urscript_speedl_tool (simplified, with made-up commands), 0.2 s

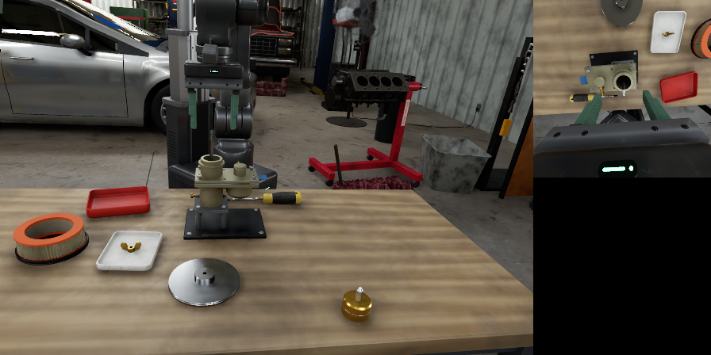R -97 197 745, 0 100 1, -99 1 -14, 70. Base. Camera 439, 3 39 92, 100 -7 0

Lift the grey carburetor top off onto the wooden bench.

speedl(in_tool([0.010, 0.014, 0.220, 0.00, 0.00, 0.00]), a=5)
rq_move(93)
set_base([0.000, 0.000, 0.00])
